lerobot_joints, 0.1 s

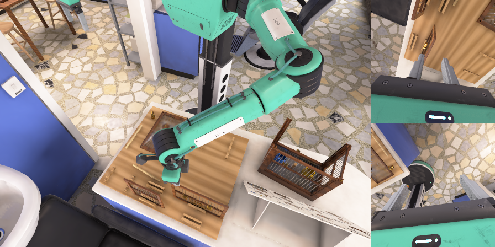R joints 104 70 -91 120 -80 98 -129, 475 -349 468, 0 0 -100, 0 -100 0, 110. L joints 92 47 -113 80 93 -73 -27, 660 380 249, -4 6 -100, -86 -51 0, 36. Torso joints 884. Base. Camera 840 585 930, -44 -39 -81, -65 76 -2
{"right_j1.pos": 104.5, "right_j2.pos": 69.7, "right_j3.pos": -91.4, "right_j4.pos": 119.6, "right_j5.pos": -79.6, "right_j6.pos": 98.1, "right_j7.pos": -129.4, "right_grip.pos": 100, "left_j1.pos": 92.1, "left_j2.pos": 47.1, "left_j3.pos": -112.6, "left_j4.pos": 79.6, "left_j5.pos": 93.4, "left_j6.pos": -73.3, "left_j7.pos": -27.4, "left_grip.pos": 33, "t1.pos": 884.0, "forward.pos": 0.0, "left.pos": 0.0, "turn_left.pos": 0.0}

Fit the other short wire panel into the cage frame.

{"right_j1.pos": 104.4, "right_j2.pos": 69.8, "right_j3.pos": -91.4, "right_j4.pos": 119.6, "right_j5.pos": -79.7, "right_j6.pos": 98.0, "right_j7.pos": -129.4, "right_grip.pos": 100, "left_j1.pos": 89.7, "left_j2.pos": 39.4, "left_j3.pos": -110.9, "left_j4.pos": 71.5, "left_j5.pos": 93.9, "left_j6.pos": -73.1, "left_j7.pos": -33.5, "left_grip.pos": 33, "t1.pos": 884.4, "forward.pos": 0.0, "left.pos": 0.0, "turn_left.pos": 0.0}
